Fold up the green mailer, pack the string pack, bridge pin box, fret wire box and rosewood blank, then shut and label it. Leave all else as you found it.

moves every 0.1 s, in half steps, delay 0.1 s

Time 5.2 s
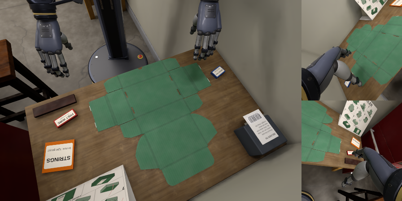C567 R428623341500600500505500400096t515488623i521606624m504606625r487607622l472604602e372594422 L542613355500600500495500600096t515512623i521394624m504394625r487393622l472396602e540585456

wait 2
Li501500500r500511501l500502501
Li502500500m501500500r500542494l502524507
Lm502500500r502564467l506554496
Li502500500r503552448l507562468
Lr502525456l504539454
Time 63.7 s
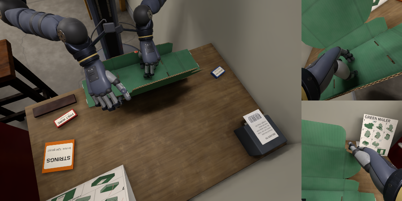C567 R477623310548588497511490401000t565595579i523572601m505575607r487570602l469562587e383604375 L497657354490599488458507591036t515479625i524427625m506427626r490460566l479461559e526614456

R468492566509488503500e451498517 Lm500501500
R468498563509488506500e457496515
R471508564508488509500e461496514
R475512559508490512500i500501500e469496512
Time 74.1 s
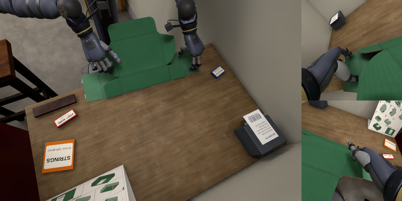C567 R461643356530593519528510404000t564595579i523572601m505575607r487570601l469562587e363607395 L547657369495600495441502581070t515497625i523413625m506410625r490460564l479461557e533611472

Lt500493500i500499500m500503500r500500497l500500497
Lt500496500i500497500m500502500
Rm501500500 Lt500497500r500499498l500499499
Lt500498500i500498500m500501501
Li500498500r500499500l500499501
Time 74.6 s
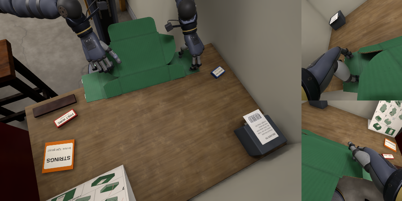C567 R461643357530593519528510404000t564595579i523572601m505575607r487570601l469562587e362607395 L547657369495600495441501581070t515497624i523412625m506410624r490460561l479461554e533611472

Rm500500501 Lt500498500r500499502l500500502
Lm500500501r500500502
Rm499500501 Lt500499500r500500502l500501502
R503500498 Lr500500502
R505482489 Ll501500502
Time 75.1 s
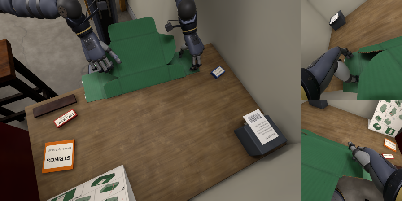C567 R461643357530593519528510404000t564595579i523572601m505575607r487570601l469562587e362607395 L547657369495600495441502581072t515497624i523410625m506410625r490459562l478460556e533611472

R506456474497500499500e507492468
R510440459 Lr500500501
R514434447498502497500
R519438433494506492500m500500499r500500501
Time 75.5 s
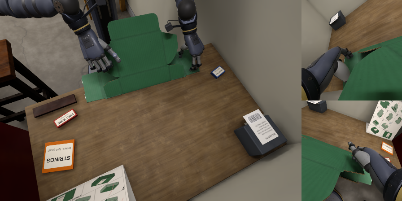C567 R462635352531594518528509404000t564595579i523572601m505575607r487570601l469562587e364606389 L547657369495600495441502581072t515497624i523410625m506410625r490459564l479460558e533611472

R525448420493510486500
R530466414491514484500
R532482412490514485500
R535494413489514488500e538500478
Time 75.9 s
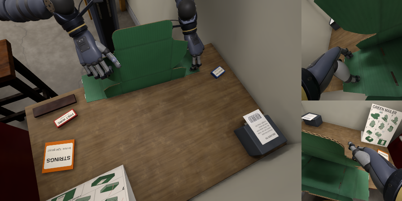C567 R467623335540591511521502402000t564595579i523572601m505575607r487570602l469562587e371605382 L547657369495600495441502581072t515497624i523410625m506410625r490459564l479460558e533611472

R537498413490516490500e545498477
R535496425490512492500
R530492438492508496500
R524482450494506499500
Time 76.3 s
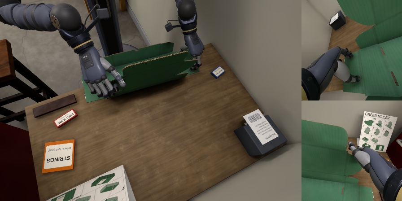C567 R474622317547588500512494401000t564595579i523572601m505575607r487570602l469562587e380605377 L547657369495600495441502581072t515497624i523410625m506410625r490459564l479460558e533611472

R520468459497506499500
R512458472497504499500
R504456488497500502500
R479458519492490510500
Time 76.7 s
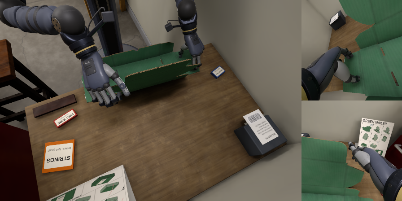C567 R478615308548588496508491401000t564595579i523572601m505575607r487570602l469562587e386602372 L547657369495600495441502581072t515497624i523410625m506410624r490459564l479460558e533611472

R450460554485478517500 Lt500497501i500502500m500503501
R433474573485476517500e412486510 L499512506t500486500i500508500m500508500
R431490577492480513500e405486521 L499506506t501472498i500515499m500514499r500500498l500500498
R435514574497484507500 L499494503t502459493i499520498m500522496r500500497
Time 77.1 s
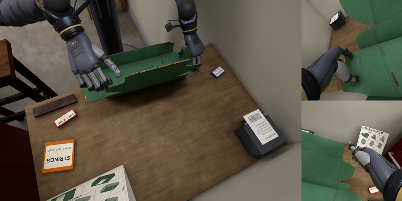C567 R469607317540591493521484404000t564595579i523572601m505575607r487570602l469562587e375600371 L547657369495600495441501581069t515496624i523413625m506410625r490459564l479460558e533611472

R438538569502486503500 L500476500501500502500t503460490i499520497m500522496l500500498
R442562567506490498500 L491470497499502503500t503471489i499520496m500520495r500500497l500500498
R442578564508492494500 L477482494498506504500t498516505i501496502m500495504r500500499l501500500
R462558543507496495500 L475492495497508502500t497519509i501497503m500497505r500501505l500501504
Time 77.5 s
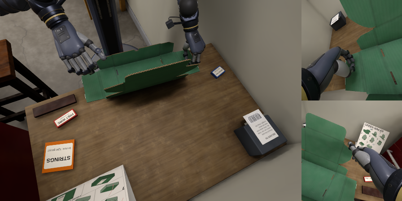C567 R455614333538592497531485406000t564595579i523572601m505575607r487570602l469562587e356598382 L546654369494600496442500581000t518452616i522437623m506437620r490459561l479460556e534610472

R486522515 L488498496497504502500t498514507i501496502m500496504r500500505
Lt501487496i499509498m500509497r500500501l500500501
Lt500501500i500501500m500501500r500500501l500500501
L500500500t499506502i500500501m500500501
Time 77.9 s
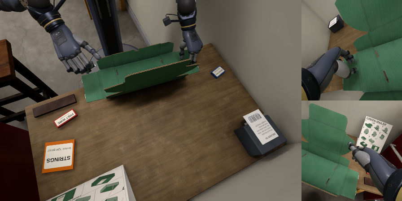C567 R450621338540592500532486406000t564595579i523572601m505575607r487570602l469562587e348597389 L543653368492599494444501583014t516465623i523436625m506435624r490460565l479461559e533610472

Lt499511503
L490498500498502501500
R498502504 L431498482491520511500
R497502507 L368498464483538521500
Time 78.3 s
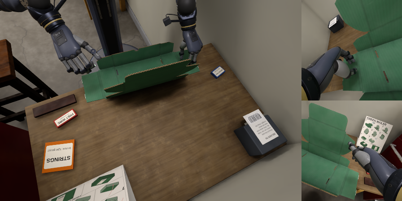C567 R450621338540592501532487406000t564595579i523572601m505575607r487570602l469562587e348597389 L542652368491599494445501583020t515470624i523436626m506435625r490460566l479461560e533610472

R496502505 L393498472485530517500
L456498489493512507500
hold
hold
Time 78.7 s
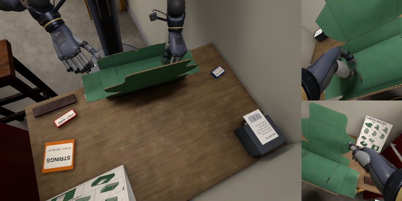C567 R449622339540592501532487406000t564595579i523572601m505575607r487570602l469562587e348596390 L522652362479597488461503592020t515471624i523436626m506435625r490460566l479461560e530612471

L503500501500500500500
hold
hold
R497498502
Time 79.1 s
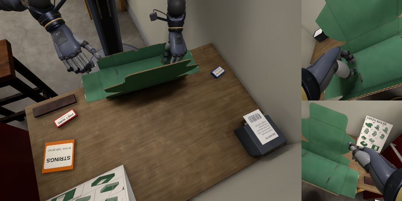C567 R450622339540592501532487406000t564595579i523572601m505575607r487570602l469562587e348596390 L523652363479597488461503592020t515471624i523436626m506435625r490460566l479461560e530612471

hold
hold
hold
hold
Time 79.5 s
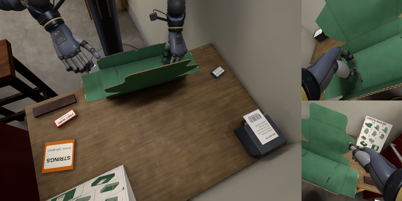C567 R449621339540592501532487406000t564595579i523572601m505575607r487570602l469562587e347596390 L523652363479597488461504592020t515471624i523436626m506435625r490460566l479461560e530612471

Rt506493505i500502506m500501502r500499499
Rt512466523i500511518m501505506r500493496l501498499
Rt498435539i500524522m501515513r501483489l503489494
Rt461412540i501526516m501523515r502474475l506482485
Rt445427525i501521505m501522511r502478471l507481479
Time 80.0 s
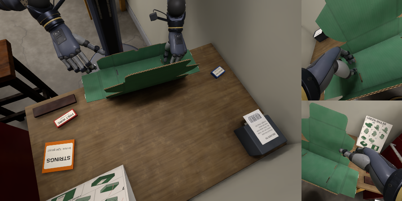C567 R449621339540592501532487406021t573552609i523591623m505585617r488558595l471555584e347596390 L523652363479597488461504592020t515471624i523436626m506435625r490460566l479461560e530612471

Rt452452506m501514505l507487481
Rt475477497m501508502r501497490l505495487
Rt489490497r501499495l503499493
Rl502500497
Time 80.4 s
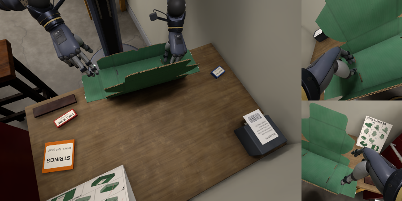C567 R449621339540592501532487406096t518490624i524606624m506605625r490541569l478539562e347596390 L523652363479597488461504592020t515471624i523436626m506435625r490460566l479461560e530612471

R498502504t498506501i500497501m500496500 L494500499
R477524526499502498500t499515501i500488501m500488500 L463500489497502507500
R450550551497506495500t500515501 L428500480495506513500
R441560563495508493500t500511500i500489500m500488500 L415498479495506513500
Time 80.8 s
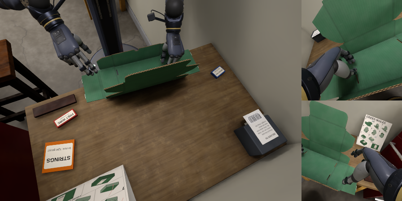C567 R446625343541591500531486406085t515498625i524597626m507598625r490540566l479539560e345596393 L517652361476596487462503593020t515471624i523436626m506435625r490460566l479461560e529612471

R451558563494506495500t500504500i500497500m500495500 L423498483495506513500
R466554560494506495500t500502500i500496500m500495500 L444500485495504511500
R477550555497506495500t500504500i500499500m500499500l500500499 L466502489497502507500
R485546552498504497500t500509500i500497500m500497500r500500498l500500498 L485506496
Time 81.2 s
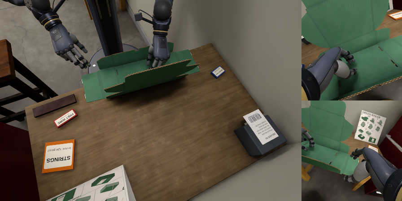C567 R436637356545589494525481405070t515505625i524590626m507590625r490540566l479539560e336593414 L502652357467593484466503594020t515471624i523436626m506435625r490460566l479461560e522615467

R490542548496504498500t500501500i500501500m500499500r500500499l500501500 L494512499
R492536545t500497500i500498500m500499500l500500501e510500564 L498522501
R496530544499502498500r500500501l500500501e509498552 L500528500
R512526543e520508550 L500528500
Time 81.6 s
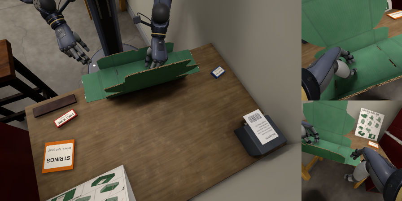C567 R434645366546588491523478405067t515507625i524589626m506589625r490540565l479539560e337593431 L501655357466593484466503594020t515471624i523436626m506435625r490460566l479461560e520615467

R528524541 L500522500
R538518530 L501520504
R542514515
R539510490504498502500 Lm500497503
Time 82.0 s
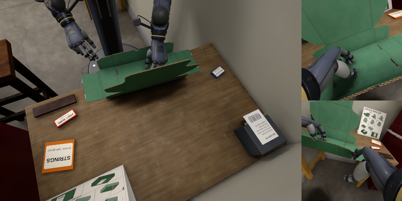C567 R440650374546588491522478405068t515506625i524588626m506588625r490540566l479539560e343596441 L501657356466593483466505594019t515471624i523436626m506437624r490460566l479461560e520616467

R531508467507498503500
R524502454507496503500 Lt499501501
R523496452508496502500 Lm500496503
R524492454511496502500
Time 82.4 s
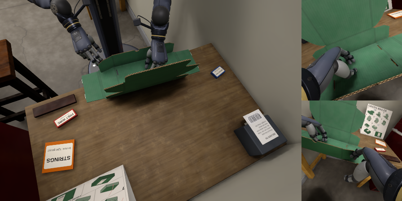C567 R447651368545589495525482405067t515506625i524588626m506588625r490540566l479539560e348602432 L501657356467593483466505594019t516471624i523436626m507437624r490460566l479461560e520616467

R528490459513494505500 Lm500495504
R537488465515492507500
R547490473516492509500t500502500i500501500m500498500 L499520503m499495504
R546494483513492508500t500504500i500499500r500500499e540518441 Lm499494504
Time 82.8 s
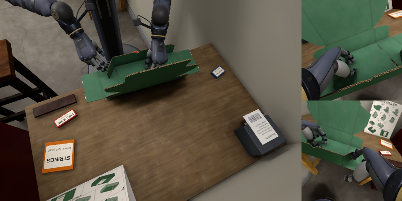C567 R453649360542591506529493405066t515506625i523585626m506588625r490540566l479539560e351605416 L501657356467593483466505594019t516471625i523436626m507437624r490460566l479461560e520616467

R540498492507494507500t500512500i500495500m500494499r500500497l500500498e536514461 Lm499493504
R532500497505498507500t501523498i500489499m500489498l501500497e534514479 Lt499501500
R529502500502498506500t502528495i500485498m500485497r500500497e531514488 Lm500492504
R524504500t502523495i500486498m500486498r500500497l501501497e524510493 Lm500491504
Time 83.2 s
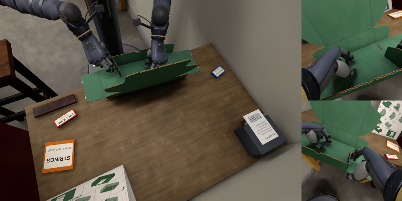C567 R461649359536592512532500405042t516522624i523578625m506579624r490540563l479539558e359609407 L501657356467593483466505594019t515471625i523436626m506438624r490460566l479461560e520616467

R522502500501500502500t499489502i501503501m500501502r500500502l500500502
R519502499t500481503l500500502 Lt499501499m500490504
R519502499i501507501m500504502r499501503
R517504500t500495500i501502500r500500502l500500502 Lm500490505
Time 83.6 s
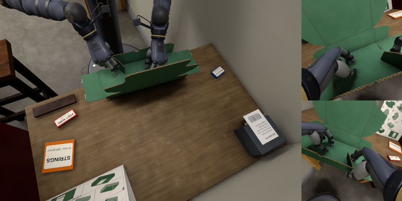C567 R465649360535593513533501406044t515518625i523577626m506577625r490540565l479539558e364611406 L501657356467593483466505594019t515471624i523436626m506437624r490460566l479461560e519616467

R514502503t500505500m500496500l500500501 Lm500489505
R512502504t500511499i500497500m500497499
R511502502t501520496i499491499m500493498r500500498l500500498 Lt501499501m500488505
R507502500t502528492i498485497m499489496r500500497l501500497
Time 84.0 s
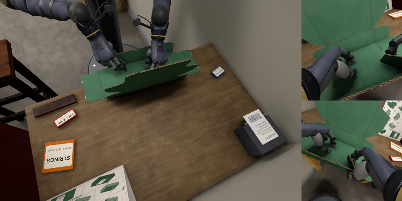C567 R468650361535593513533500406039t515521624i524576625m506573625r490540566l479539560e367612406 L501657356467593482466505594020t514472624i523436626m506437624r490460566l479461560e519616467

Rt502519495i499489498m500493498
Rt502507499i500495499m500497500r500500497l501501497 Lm500488505
Rt501497502i501500501m500501502r500500497 Lm500489505
Rl500500498
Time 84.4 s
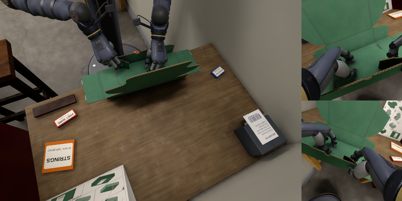C567 R468650361535593513533500406016t515535622i523567624m506565623r491540562l479540556e368613407 L501657356467593482466506594020t515471625i523436626m506435625r490460566l479461560e519616467

R503502498t500500499m500500499r500500501l500499501
Rt499502498i499500499
Lm500489505
Rt500502499r500500501
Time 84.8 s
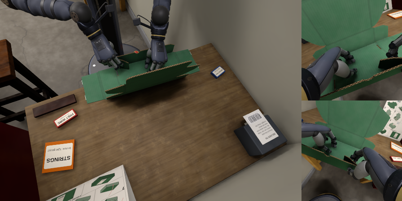C567 R468650361535593512533500406019t515533622i523568624m506565622r491540562l479539556e368613407 L501657356467593482466506594020t515471625i523436626m506435625r490460566l479461560e519616467

hold
Rt500502500
R503502498t500503500
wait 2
Rt501504499 Lm500489506
Ri501499500
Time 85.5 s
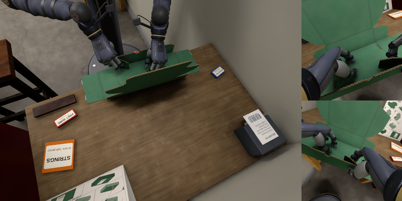C567 R469650361535593513533500406019t514533622i522568624m506565622r491540563l479539556e368613407 L501657356467593482466506594020t515471625i523436626m506435625r490460566l479461560e519616467

Rt501504498
hold
Rt501504498
hold
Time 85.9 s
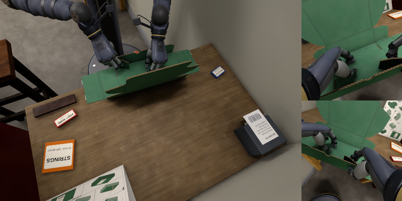C567 R469650361535593513533500406018t514534621i523568624m506565622r491540563l479539556e368613407 L501656356467593482466506594020t515471625i523436626m506436626r490460566l479461560e519616467

hold
Rt501504499i499499500 Lm500488504
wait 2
Rt501501499i500501500m500502500
R498500494t501500499i500502500m500503500
R493500490i500502500m500502500
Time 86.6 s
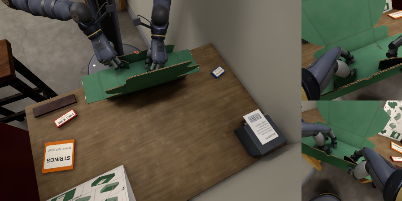C567 R469650361535593513533500406017t515535621i522568624m506566622r491540563l479539556e368613407 L501657356467593482466506594020t515471625i523436626m506435625r490460566l479461560e519616467

R488500486t501490502i500507501m500506502r500500501l500500501
R485500486t501489503i501505501m500505502r500500502l500500502
R482500488t500481503i501508501m500509502
R482500491t500489502i501501500m500504501r499500502l500500502
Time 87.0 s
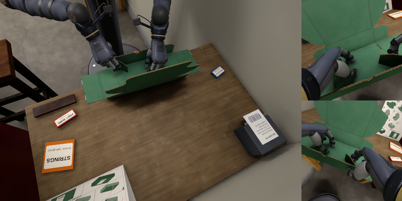C567 R466649359535593512533500405032t516526622i523574625m506571624r491540564l479539557e366612406 L501657356467593482466506594020t515471625i523436626m506435625r490460566l479461560e519616467

R478500493t499487501i500508500m500511501 Lm499488504
R477498494499500503500t499489500i500511500m500512500
R472496498498500504500i500510500m500511500
R468494500496500505500
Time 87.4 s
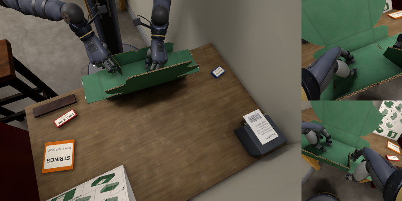C567 R461649358535593512533500406057t515511624i523582625m506582625r490540566l479539559e361610406 L501657356467593482466506594020t515471625i523436626m506435625r490460566l479461560e519616467

R466490504495502506500t500498500
R466488504493502507500
R478494500
R493500497 Lm500489505
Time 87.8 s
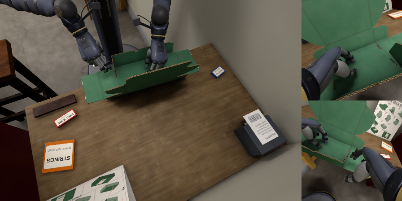C567 R454646359531595508532497405068t515505624i524588625m506588625r490540566l479539559e355607408 L501657356467593482466506594020t515471625i523436626m506435625r490460566l479461560e519616467

R501502497 Lm500489505
hold
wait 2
R502502496
R504502495 Lm500489505
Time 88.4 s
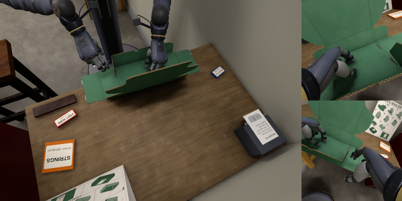C567 R452646359530595507532497405068t515505624i524588625m506588625r490540566l479539559e354607408 L501657356467593482466506594020t515471625i523436626m506435625r490460566l479461560e519616467

R504502495
hold
hold
R474500452505498494500t500505500i500496500m500497500e467472462
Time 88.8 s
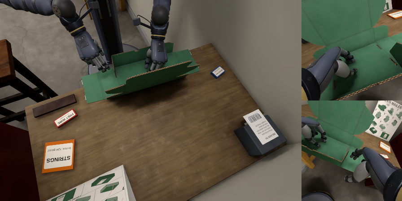C567 R453646359530595507532497405068t515505624i524588625m506588625r490540566l479539559e355607408 L501657356467593482466506594020t515471625i523436626m506435625r490460566l479461560e519616467

R450498406511496488500t500512500i500488500m500488500e442446430
R452498385512496482500t500511500i500495500m500495500r500501500e454444423 Lm500489505
R475500383511498480500t500502500i500498500e479458427
R501504375510498479500t500503500i500497500m500496500
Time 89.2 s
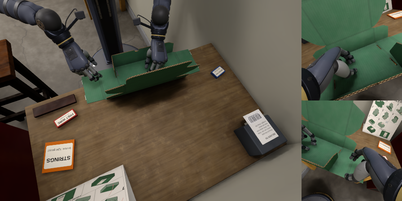C567 R446646344537592514534500406050t515514624i524579625m506580625r490540566l479539559e347599396 L501657356467593482466506594020t515471625i523436626m506435625r490460566l479461560e519616467

R524508366510500476500t501511499i500492500m500492499r500500499l500500499
R537514367511502473500t500502500i500497500m500498500r500500501l501500500
R546520381510502472500t500507499i500496499m500496499r500499500
R548522418507502475500t499496501i500501500m500501501r500500501l500500501
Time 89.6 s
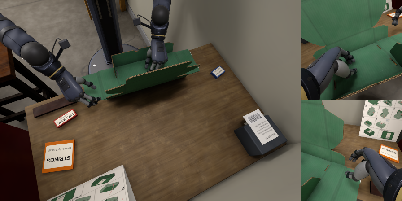C567 R450647317553582521535502406039t516521624i524575625m506576625r490540565l479539559e354594379 L501657356467593482466506594020t515471625i523436626m507435625r490460566l479461560e519616467

R549522459505502479500
R554528490505500482500
R554530501504500485500
R539522507503500491500
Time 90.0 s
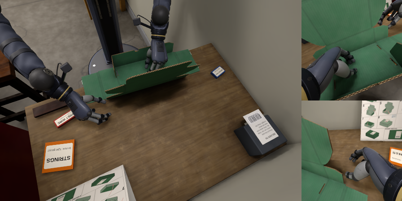C567 R460651305566571524534500406043t515518625i524576625m506576625r490540566l478539560e367597372 L501657356467593482466506594020t515471625i523436626m507435626r490460566l479461560e519616467

R521510512502500496500
R505500525
R496492539502500499500
R495492549t501500499
